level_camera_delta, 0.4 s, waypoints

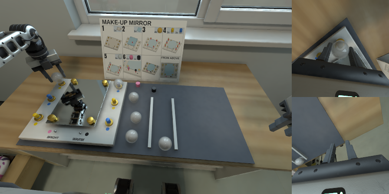R 404 354 155, 0 100 0, 93 0 -37, 30. L -435 426 458, 1 100 -1, 81 0 59, 49. Base. Head 5 52. Camera 509, 0 79 62, 100 0 0

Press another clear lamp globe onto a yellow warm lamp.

L499520500500500500490 B500500500
